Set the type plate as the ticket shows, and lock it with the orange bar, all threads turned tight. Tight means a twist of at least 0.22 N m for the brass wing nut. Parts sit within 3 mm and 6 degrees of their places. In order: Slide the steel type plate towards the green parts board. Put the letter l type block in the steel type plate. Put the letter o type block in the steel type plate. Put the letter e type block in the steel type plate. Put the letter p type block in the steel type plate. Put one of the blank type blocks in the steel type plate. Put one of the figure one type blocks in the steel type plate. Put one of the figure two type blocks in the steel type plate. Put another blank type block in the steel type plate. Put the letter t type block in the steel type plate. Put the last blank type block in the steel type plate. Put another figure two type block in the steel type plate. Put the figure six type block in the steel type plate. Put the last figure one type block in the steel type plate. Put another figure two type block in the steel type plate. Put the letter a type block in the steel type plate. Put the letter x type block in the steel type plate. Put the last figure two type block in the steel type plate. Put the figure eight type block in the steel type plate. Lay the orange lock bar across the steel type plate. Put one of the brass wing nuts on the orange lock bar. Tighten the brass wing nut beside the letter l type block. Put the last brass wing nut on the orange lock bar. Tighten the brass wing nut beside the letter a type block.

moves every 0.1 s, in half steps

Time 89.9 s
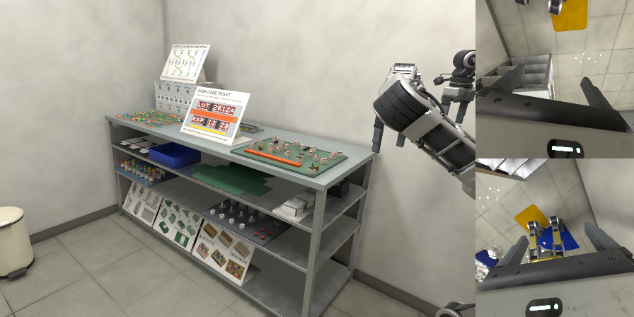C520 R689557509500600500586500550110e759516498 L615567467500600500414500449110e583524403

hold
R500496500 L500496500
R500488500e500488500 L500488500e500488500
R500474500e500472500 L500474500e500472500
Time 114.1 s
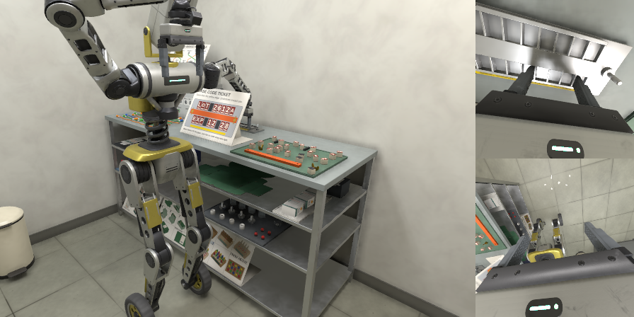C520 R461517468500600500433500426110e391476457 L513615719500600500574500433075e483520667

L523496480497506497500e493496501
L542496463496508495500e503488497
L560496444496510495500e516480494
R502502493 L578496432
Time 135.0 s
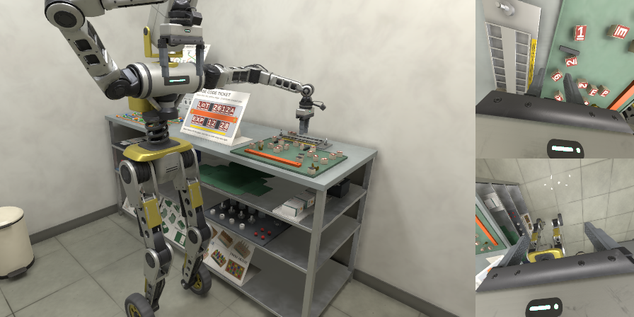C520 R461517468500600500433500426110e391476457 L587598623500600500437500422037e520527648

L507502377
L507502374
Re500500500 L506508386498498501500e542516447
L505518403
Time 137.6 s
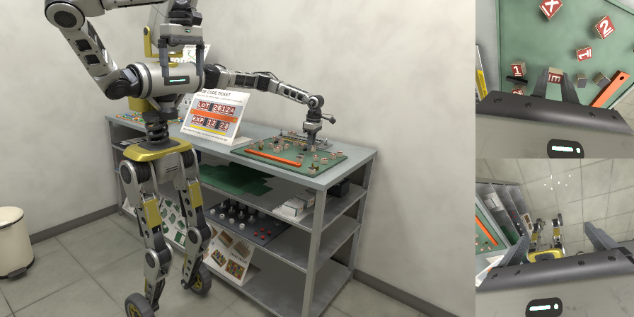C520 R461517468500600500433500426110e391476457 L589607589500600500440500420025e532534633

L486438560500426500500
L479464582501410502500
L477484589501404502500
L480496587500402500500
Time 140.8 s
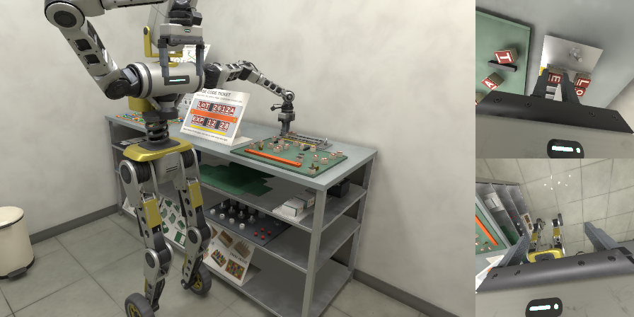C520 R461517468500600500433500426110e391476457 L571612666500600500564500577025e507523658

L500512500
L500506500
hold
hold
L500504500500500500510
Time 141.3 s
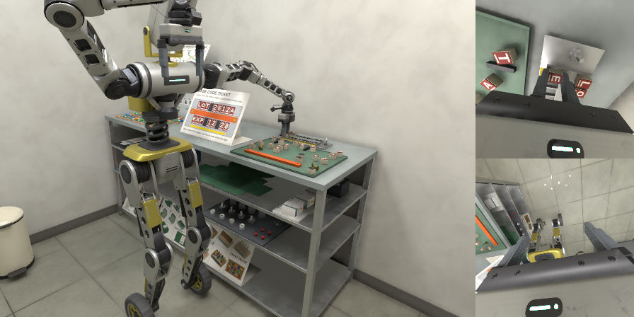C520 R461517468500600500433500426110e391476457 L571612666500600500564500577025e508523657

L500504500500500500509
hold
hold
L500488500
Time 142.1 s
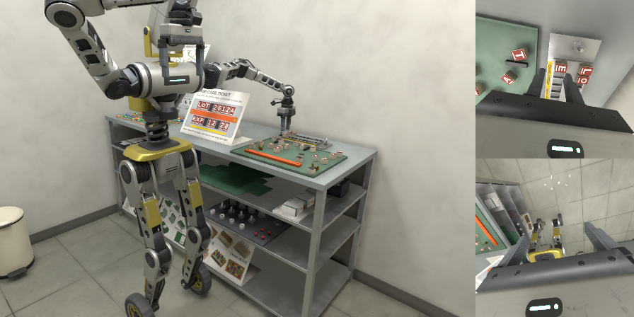C520 R461517468500600500433500426110e391476457 L570603663500600500571500570037e503520660

L472462405500572500500e469488514
L467484390498582501500
L465494387498586501500
L465500390500590500500
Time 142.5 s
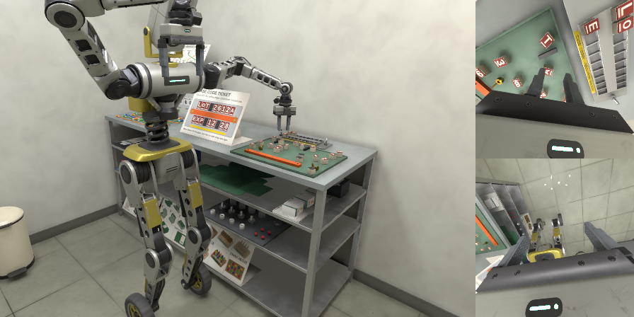C520 R461517468500600500433500426110e391477457 L563598641500600500598500520037e499518662

L465500390500590500500
L466502389498588501500e522512492
L465504384498586501500e529518488
L469508392498576501500
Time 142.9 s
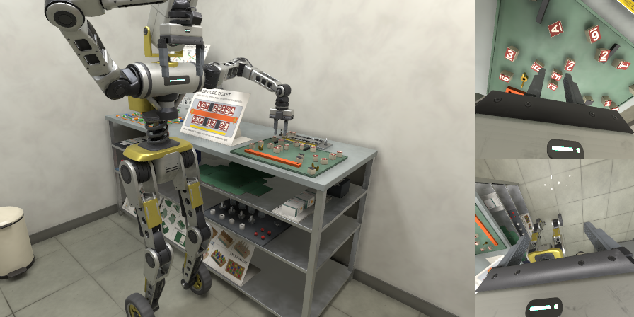C520 R461517468500600500433500426110e391476457 L556598617501600500589499455037e503519660

L471518409500562500500
L479526433500542500500
L486534459500524500500
L494532481498510501500
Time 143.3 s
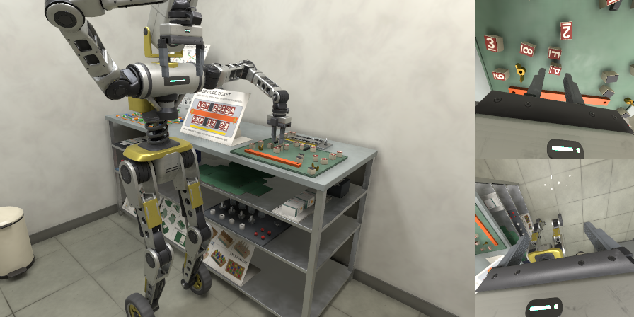C520 R461517468500600500433500426110e391477457 L551604602500600500568500427037e510522656

L499522493
L500510500500500500500
L500504500
hold
hold
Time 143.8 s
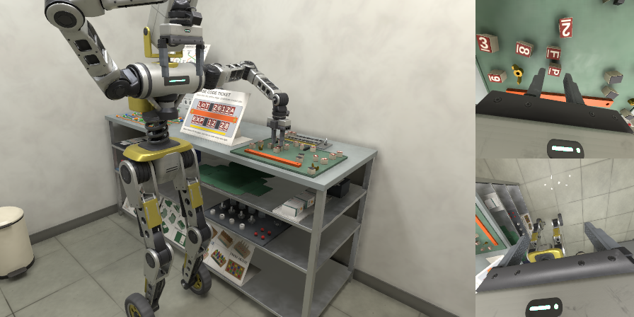C520 R461517468500600500433500426110e391477457 L551607601500600500568500427037e512523655

hold
L500512500
L500526500
L498530501500498500500
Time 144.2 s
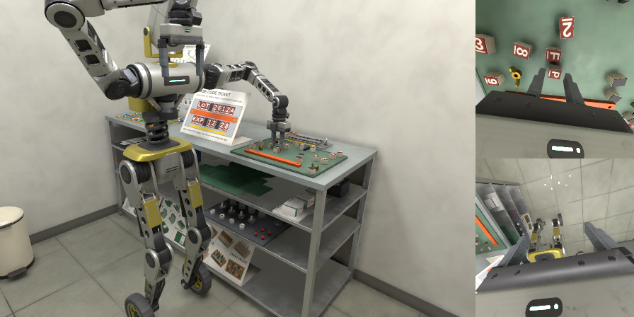C520 R461517468500600500433500426110e391477457 L551610601500600500568500427037e513524654

L498526501
L500516500
L502508499500500500478
hold
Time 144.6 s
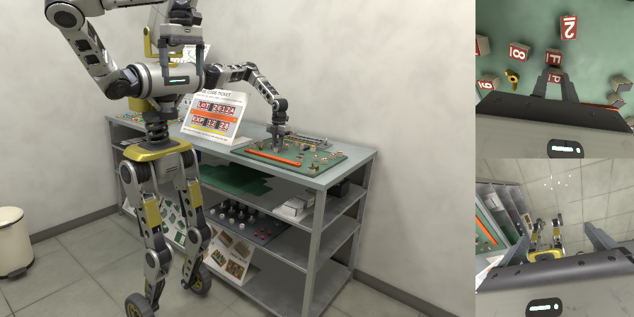C520 R461517468500600500433500426110e391477457 L551613601500600500569500427025e514524653

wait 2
L500498500
L500480500
L500458503500498500500
L506434513500486500500
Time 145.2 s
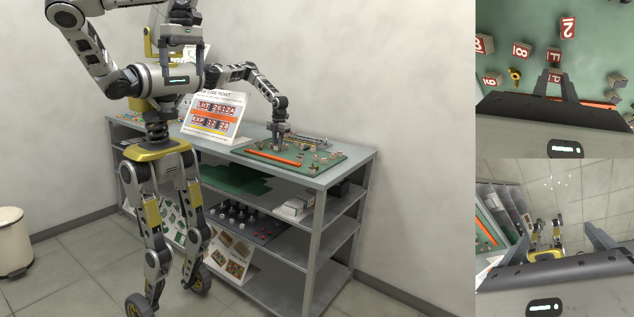C520 R461517468500600500433500426110e391477457 L551609602500600500569500428025e512523655

L515422529500468500500
L530436561500446500500e462488523
L545462591500426500500e466494519
L554484604498414501500
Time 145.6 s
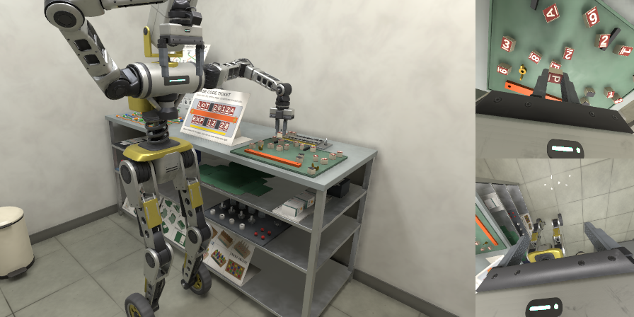C520 R461517468500600500433500426110e391476457 L557596614500600500591500458025e504520659

L554496604500410500500
L553500603500410500500
L553500603500410500500
L553502605503410500500
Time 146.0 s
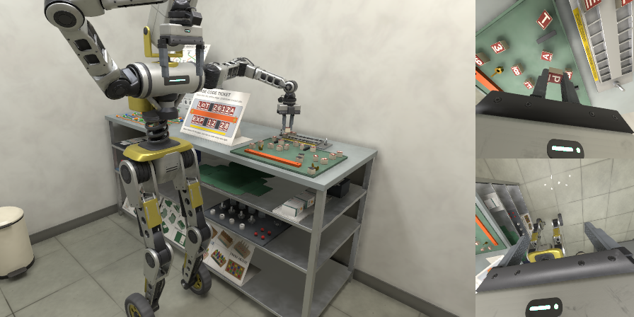C520 R461517468500600500433500426110e391476457 L568595636500600499597500524025e503519660

L551506604503414500500e520516490
L548516591502428499500
L539528575502446499500
L525536547502466499500
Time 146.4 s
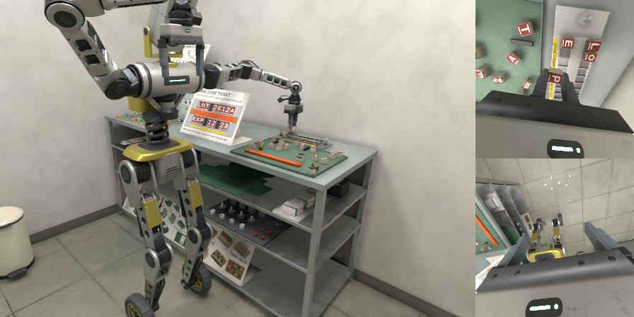C520 R461517468500600500433500426110e391476457 L578598655500600500571500571025e509523656

L514536525502482499500
L505528509500492500500
L501518502
hold
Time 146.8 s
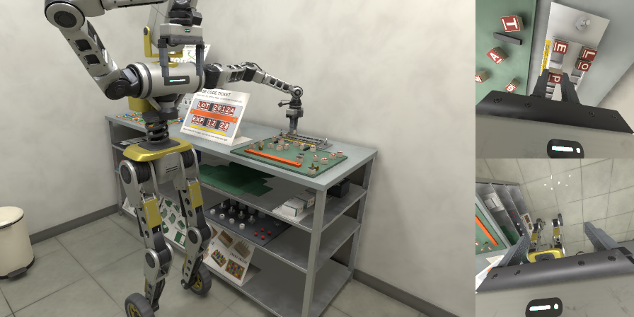C520 R461517468500600500433500426110e391476457 L580605659500600499564500577025e513525654

L500504500
hold
hold
hold
L500508500
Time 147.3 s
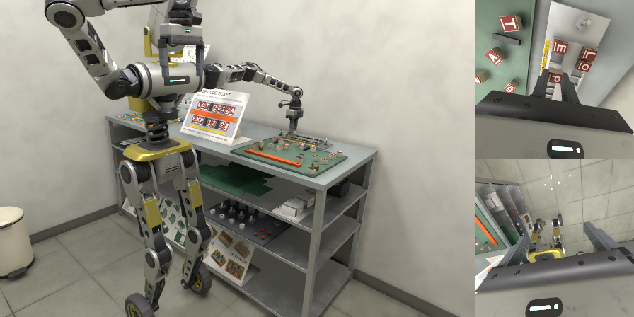C520 R461517468500600500433500426110e391476457 L580605659500600500564500577025e513525654

L500516500
L500522500
L500520500
L500520500
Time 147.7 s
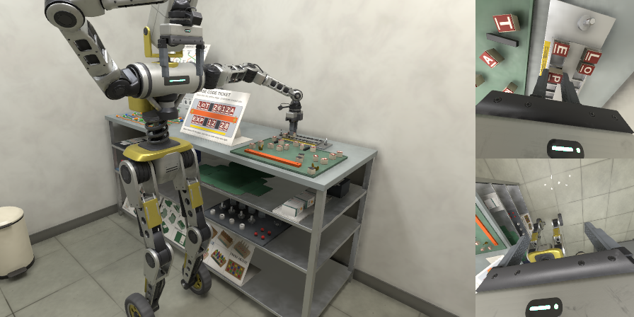C520 R461517468500600500433500426110e391476457 L580609659500600500564500577025e514526653

L500518500
L500514500
L500510500
L499506498
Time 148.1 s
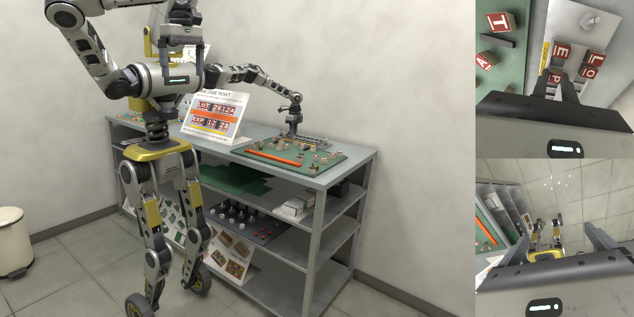C520 R461517468500600500433500426110e391476457 L580612659500600499564500577025e515526652

hold
hold
L500504500
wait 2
L500504500500500500510
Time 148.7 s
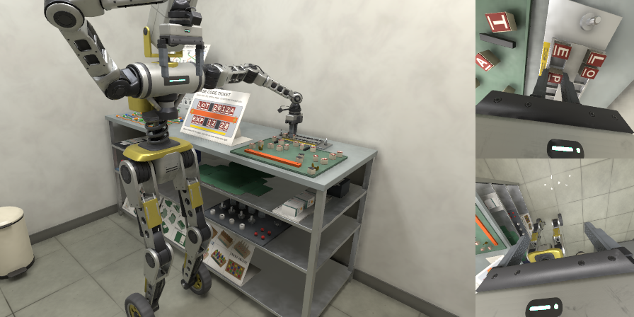C520 R461517468500600500433500426110e391476457 L580612659500600500564500577025e515526652

L500504500500500500509
hold
hold
L500496500
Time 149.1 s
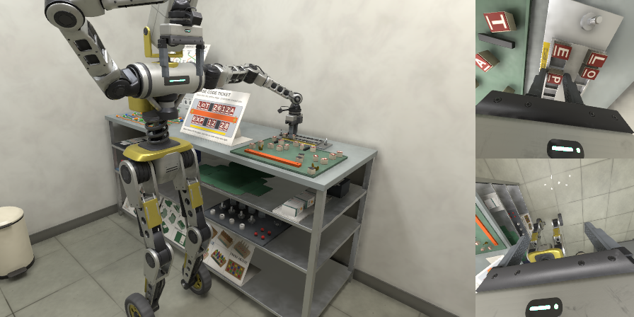C520 R461517468500600500433500426110e391476457 L580613659500600500564500577034e516526652

L500480500
L499460496500502500503
L497442476500512500500
L496438450500526500500
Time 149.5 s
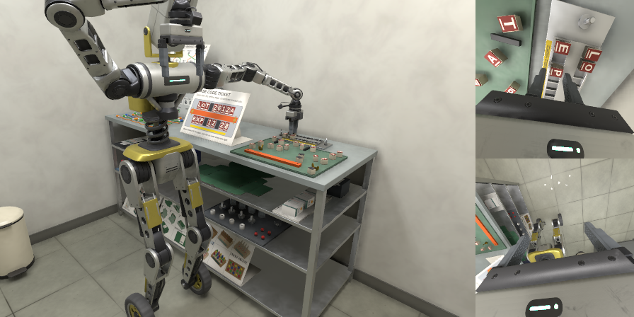C520 R461517468500600500433500426110e391476457 L580605657500600500567500574034e513524654

L498454419500538500500
L496474395500548500500
L495490382500554500500
L494498381500558500500
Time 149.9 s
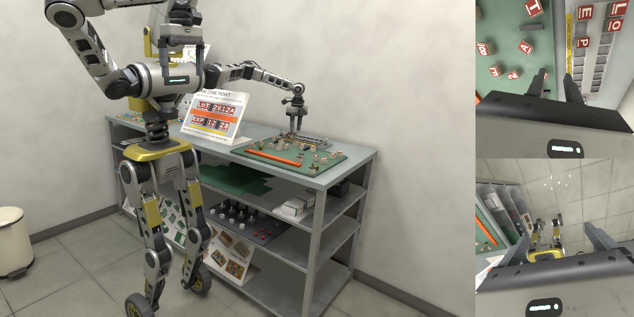C520 R461517468500600500433500426110e391476457 L579598636501600500588499548037e512523655

L495502379500560500500
L494500381500562500500
L494500381498562501500
L495500382498560501500
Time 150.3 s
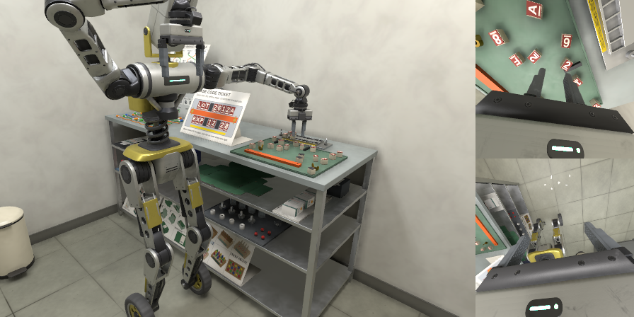C520 R461517468500600500433500426110e391476457 L577598610500600500600500505037e519526649

L495502382500556500500
L493506383500552500500
L494514396500542500500e543518449
L497524418500532500500
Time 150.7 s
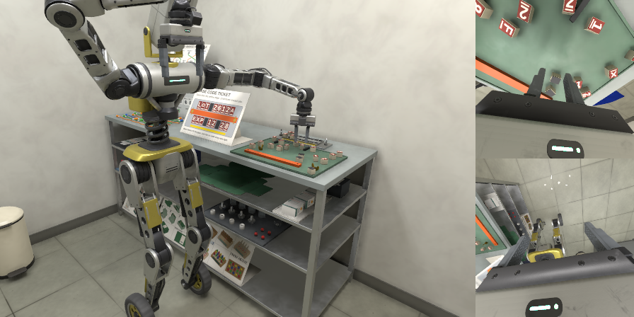C520 R461517468500600500433500426110e391476457 L576600586500600500594500467037e528532639

L499528448500520500500
L498534473500510500500
L499526490
L500516497
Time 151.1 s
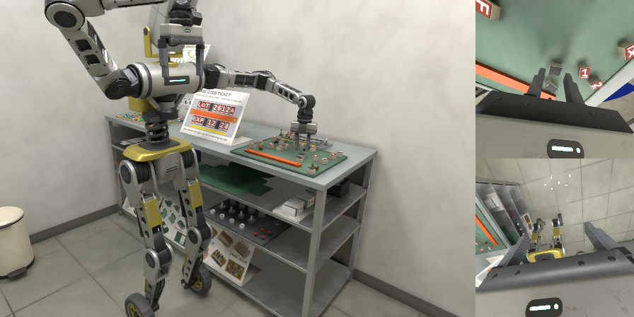C520 R461517468500600500433500426110e391476457 L576606578500600500591500458037e532534633

L500508500500500500500
hold
hold
hold
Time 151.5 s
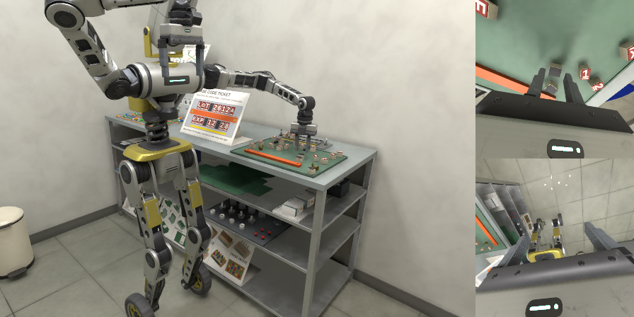C520 R461517468500600500433500426110e391476457 L576607578500600500590500457037e532534633

L500512500
L500526500
L500530500
L500526500
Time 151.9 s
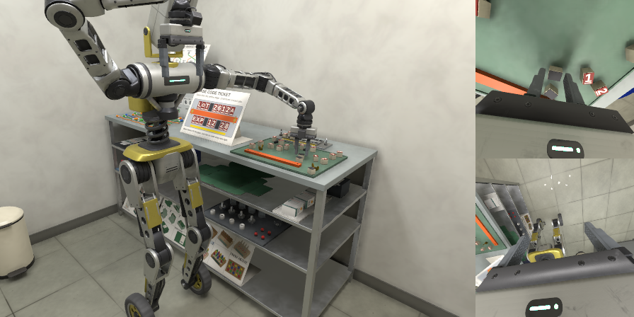C520 R461517468500600500433500426110e391476457 L576612578500600500591500457037e532535632

L500516500
L500508500500500500478
hold
hold
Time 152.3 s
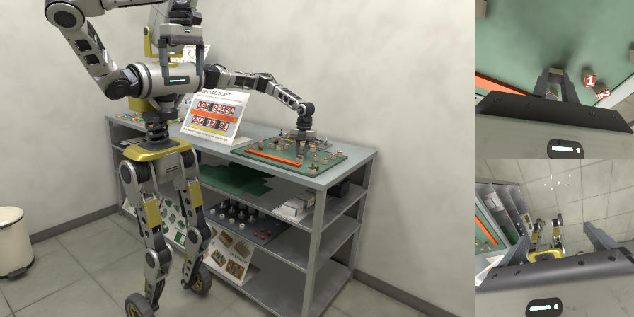C520 R461517468500600500433500426110e391476457 L576613578500600500591500457025e532536631

L500500500
L500496500
L500480500
L501458502
L502436511500492500500
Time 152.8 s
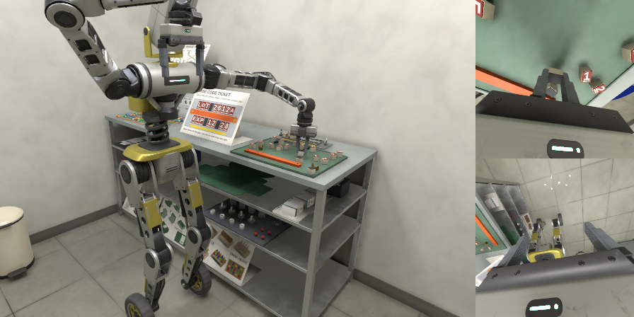C520 R461517468500600500433500426110e391476457 L576607579500600500591500458025e532535632

L502424530498480501500
L509436564498466501500
L511460597500456500500
L512482614500446500500
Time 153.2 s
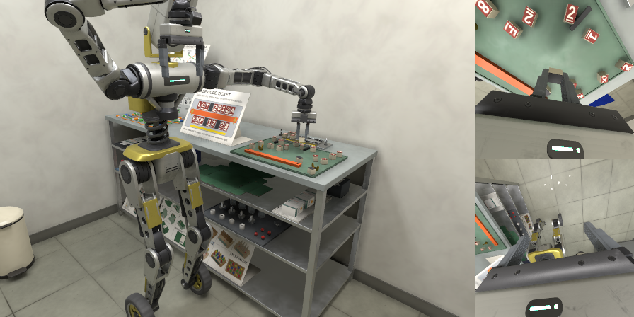C520 R461517468500600500433500426110e391476457 L578596594500600499599500484025e526530641

L512494620501442502500
L515498620501438502500
L514500619500436500500
L514500619502438499500
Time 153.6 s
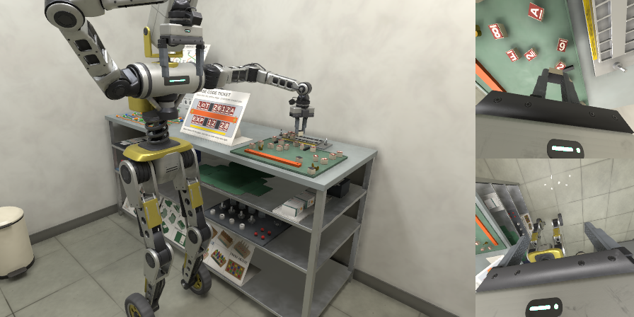C520 R461517468500600500433500426110e391476457 L581595620500600499595500530025e518526650

L513502621502440499500
L513504621500442500500
L512506617500444500500
L510516600500454500500
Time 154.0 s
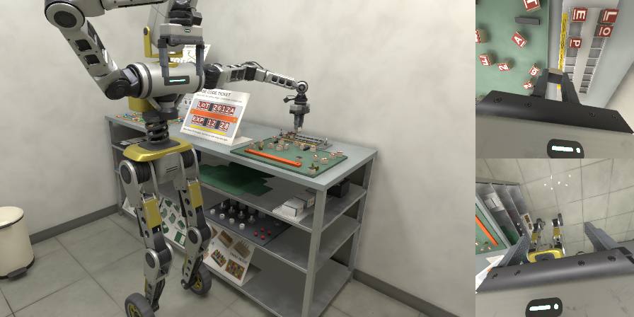C520 R461517468500600500433500426110e391476457 L583596642500600499577500563025e514524653

L509528580502466499500
L507536550503480500500
L504536526501488502500
L502526509
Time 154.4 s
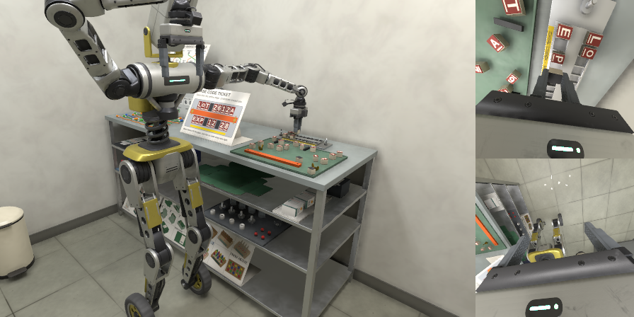C520 R461517468500600500433500426110e391476457 L585604655499600500564500577025e517526651

L500516503
hold
L500504500
hold
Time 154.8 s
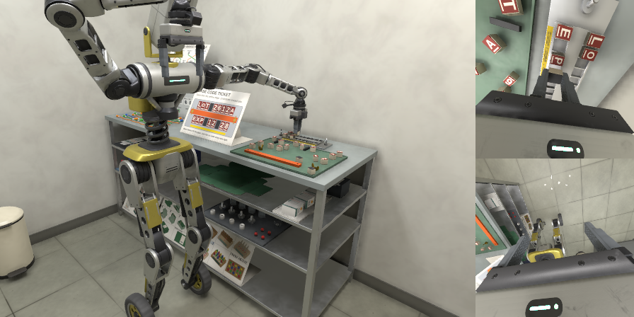C520 R461517468500600500433500426110e391476457 L585605655500600500564500577025e517526651

hold
hold
L499508498
L499518498
L500522500
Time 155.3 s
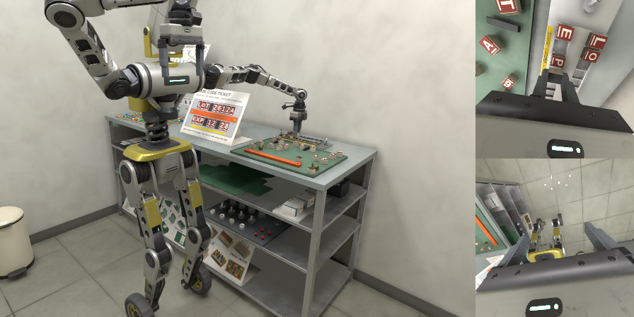C520 R461517468500600500433500426110e391476457 L585607655499600500564500577025e518527650

L500520500
L500520500
L500518500
L500514500
